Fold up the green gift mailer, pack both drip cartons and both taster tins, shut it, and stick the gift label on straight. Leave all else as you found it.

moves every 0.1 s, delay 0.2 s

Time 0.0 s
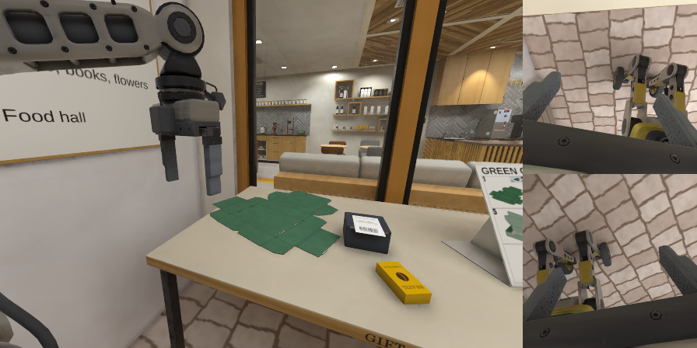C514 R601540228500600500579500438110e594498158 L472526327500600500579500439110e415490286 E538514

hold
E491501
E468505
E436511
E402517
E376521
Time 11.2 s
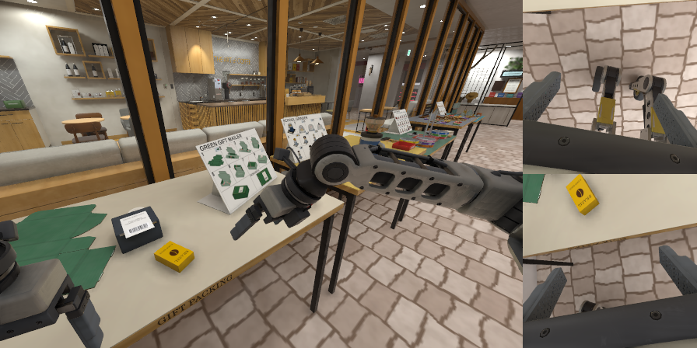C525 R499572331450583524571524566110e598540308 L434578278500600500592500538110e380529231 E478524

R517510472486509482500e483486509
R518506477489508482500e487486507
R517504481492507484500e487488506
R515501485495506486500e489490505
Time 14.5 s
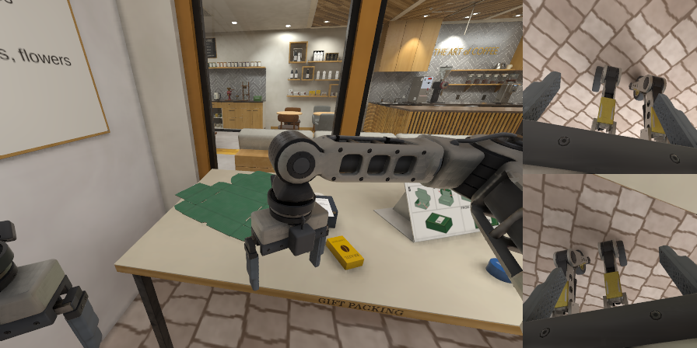C525 R512577311500600500592500538110e587528313 L434577278500600500592500538110e381528234 E478524

B500500557
B500500551
R501500500 L501500500 B500500543
B500500535
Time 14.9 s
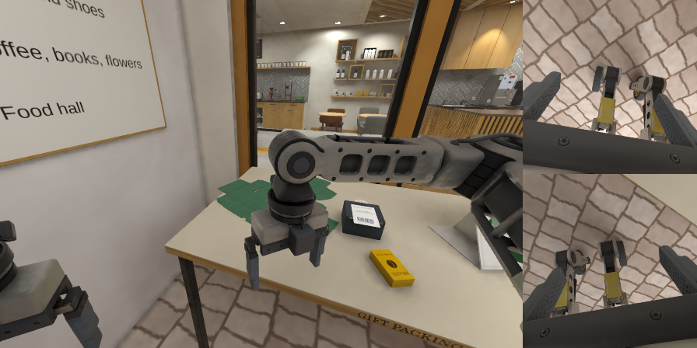C525 R512577311500600500592500538110e586528314 L434577278500600500592500538110e380528233 E478524

B500500527
B500500518
L500500501 B500500509
R501500500 B503500503
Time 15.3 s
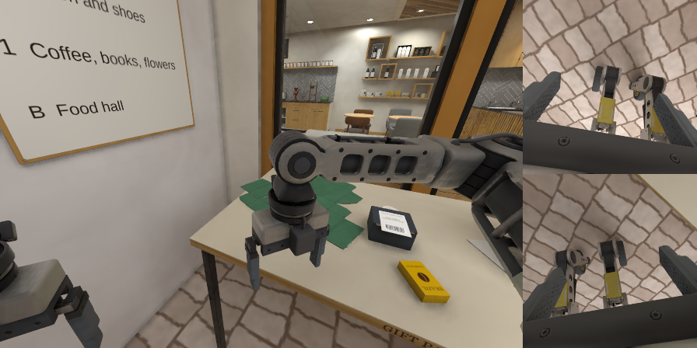C525 R513577311500600500592500538110e585528315 L434577278500600500592500538110e380528231 E478524

B512500500
B524500499
B536500500
B546500500
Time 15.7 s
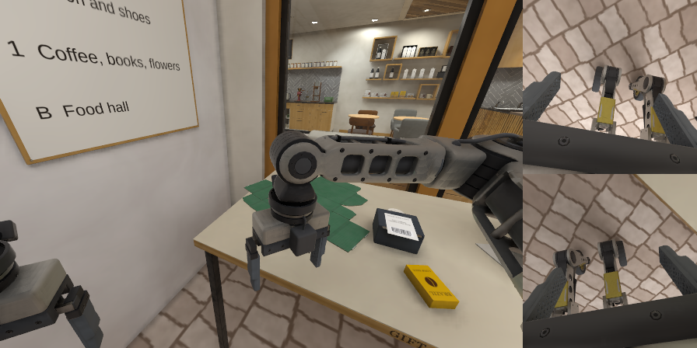C524 R513577311500600500592500538110e585528315 L434577278500600500592500538110e380528230 E478524

B554500500
B560500500
B564500500
B566500500
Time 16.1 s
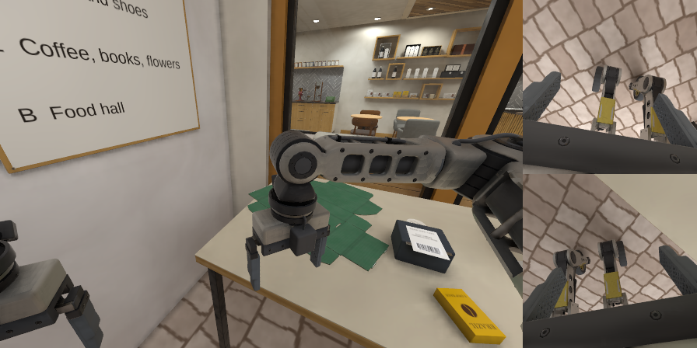C524 R513577311500600500592500538110e586528313 L434577278500600500592500538110e381528228 E478524

B565500500
B562500500
B557500500
B549500500
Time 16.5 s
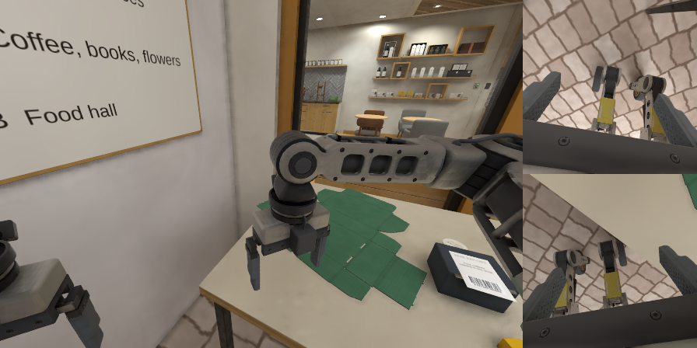C525 R513577311500600500592500538110e586528312 L434577278500600500592500538110e382528228 E478524

B540500500
B530500500
B518500500
hold
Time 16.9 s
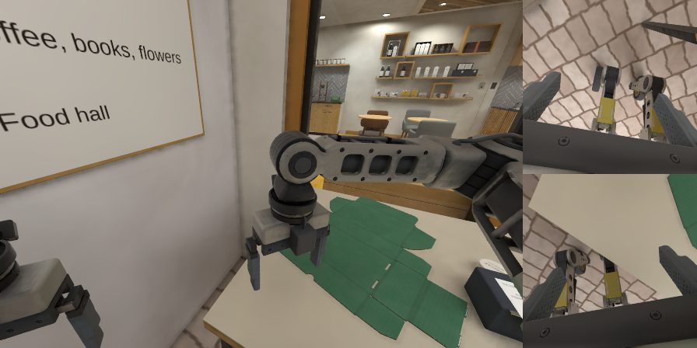C525 R513577311500600500592500538110e585528314 L434577278500600500592500538110e381528229 E478524

B500500494
B499500483
B501500471
R501500501 L501500501 B501500460
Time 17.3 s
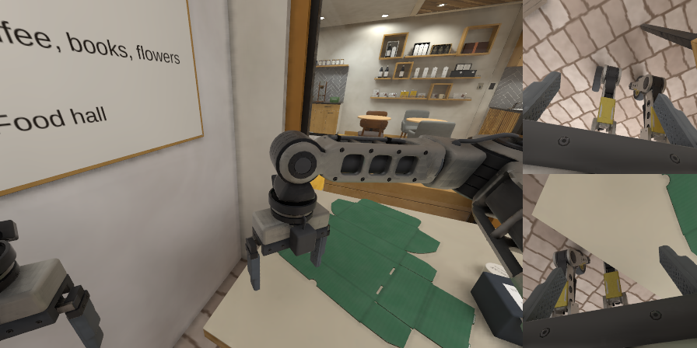C524 R513577311500600500592500538110e584528316 L434577278500600500592500538110e380528230 E478524

B501500450
B500500441
B500500433
L500500501 B500500428
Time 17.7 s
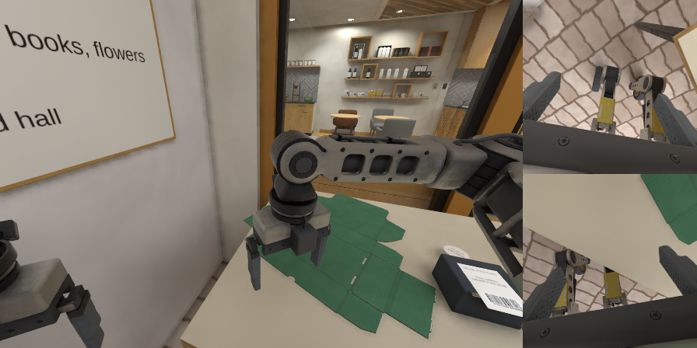C525 R513577311500600500592500538110e582528317 L434577278500600500592500538110e380528228 E478524

R501500499 B500500424
B500500421
B500500420
B500500422
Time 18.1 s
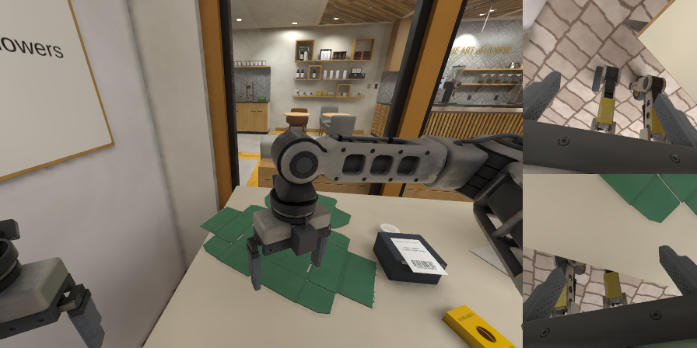C525 R513577311500600500592500538110e582528318 L434577279500600500592500538110e380528227 E478524

B500500425
B500500430
B500500436
B500500444
